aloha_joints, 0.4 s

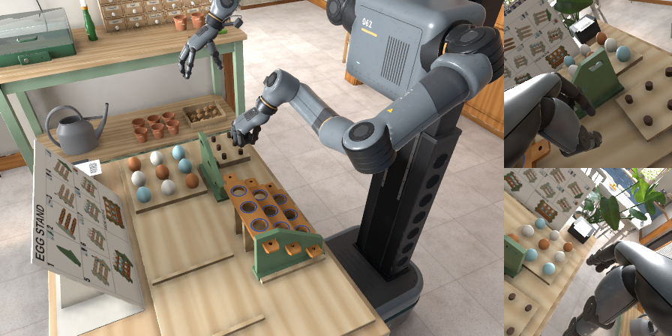R joints 6 138 -41 118 -28 13 154, 470 -415 288, 0 0 -100, 100 0 0, 96, tips 17 -13 122, 29 106 123, 6 107 125, -18 107 121. L joints 62 16 -86 105 25 -82 102, 438 -177 138, -6 -12 -99, -99 12 5, 13, tips 17 -26 124, 25 -66 125, 6 -44 74, -13 -41 67. Torso joints 740. Base. Camera 840 681 812, -34 -69 -63, -89 45 -2
[1.090, 0.280, -1.496, 1.826, 0.443, -1.436, 1.775, 0.13, 0.017, -0.026, 0.124, 0.025, -0.066, 0.125, 0.006, -0.044, 0.074, -0.013, -0.041, 0.067, 0.106, 2.411, -0.712, 2.057, -0.497, 0.220, 2.684, 1.00, 0.017, -0.013, 0.122, 0.029, 0.106, 0.123, 0.006, 0.107, 0.125, -0.018, 0.107, 0.121, 0.740, 0.000, 0.000, 0.000]

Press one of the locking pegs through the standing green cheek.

[1.079, 0.086, -1.556, 1.621, 0.409, -1.378, 1.822, 0.13, 0.017, -0.025, 0.124, 0.026, -0.066, 0.124, 0.006, -0.044, 0.075, -0.013, -0.040, 0.067, 0.106, 2.413, -0.711, 2.057, -0.496, 0.222, 2.685, 1.00, 0.017, -0.013, 0.122, 0.029, 0.106, 0.124, 0.006, 0.107, 0.125, -0.018, 0.107, 0.121, 0.739, 0.000, 0.000, 0.000]
